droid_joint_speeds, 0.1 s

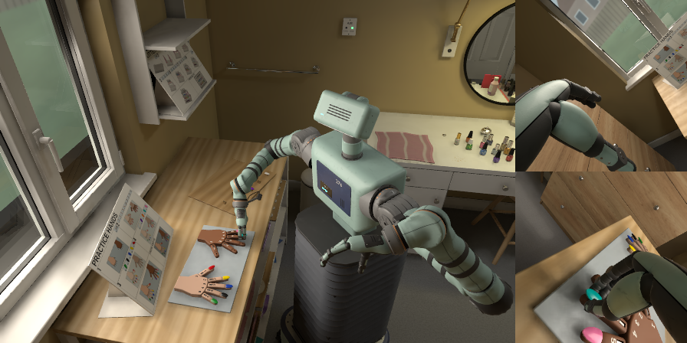R joints -1 58 -16 125 84 -64 -9, 334 -245 811, 1 2 -100, 52 85 3, 10, tips 12 27 105, 18 49 106, 3 51 105. L joints -3 83 61 123 131 -89 37, 356 363 1250, 38 -18 -91, -82 38 -42, 81, tips 13 10 103, 18 -89 104, 3 -90 105. Torso joints 253. Base. Camera 783 802 1930, -37 -73 -58, -88 47 -3

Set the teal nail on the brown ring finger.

[-0.01, -0.01, -0.01, -0.03, 0.00, 0.02, -0.04, 1.00, 0.000, 0.000, 0.000, 0.000, 0.000, 0.000, 0.000, 0.000, 0.000, 0.00, 0.00, 0.00, 0.00, 0.00, 0.00, 0.00, 0.00, 0.000, 0.000, 0.000, 0.000, 0.000, 0.000, 0.000, 0.000, 0.000, 0.000, 0.000, 0.000, 0.00]
